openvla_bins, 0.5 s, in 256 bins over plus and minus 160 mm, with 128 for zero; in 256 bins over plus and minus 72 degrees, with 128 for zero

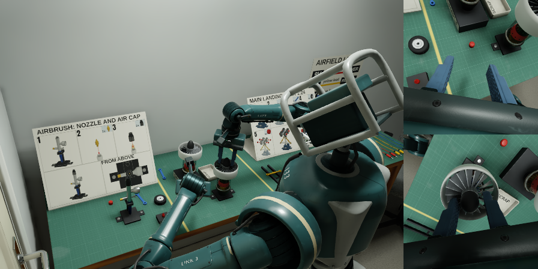R 94 101 1248, -8 85 51, -97 -19 17, 38. L -29 199 1151, -2 25 97, 100 8 0, 52. Base. Camera 885, 7 -86 -51

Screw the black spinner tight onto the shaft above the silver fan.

128 128 127 133 70 93 88 128 128 128 128 128 128 121 128 128 128
